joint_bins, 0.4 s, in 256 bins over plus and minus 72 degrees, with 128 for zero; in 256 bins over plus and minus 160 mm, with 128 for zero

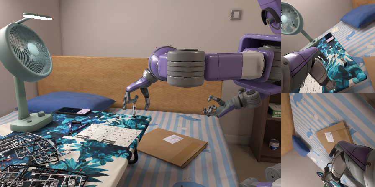R joints 117 34 -123 131 -23 -60 -88, 483 52 246, 63 73 25, 29 7 -95, 23, tips 17 21 107, 17 73 108, 6 43 74, -10 40 66. L joints -44 93 82 118 52 -82 83, 499 448 287, 0 0 -100, -66 -75 0, 48, tips 15 -6 122, 15 -94 126, 6 -44 74, -10 -40 66. Torso joints 188. Camera -267 903 563, 82 -51 -24, -53 -85 1

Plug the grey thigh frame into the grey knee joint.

128 128 128 128 128 128 128 60 128 128 128 128 128 128 128 128 128 128 128 128 132 144 128 108 132 108 150 61 129 115 119 129 139 115 128 128 128 128 128 128 128
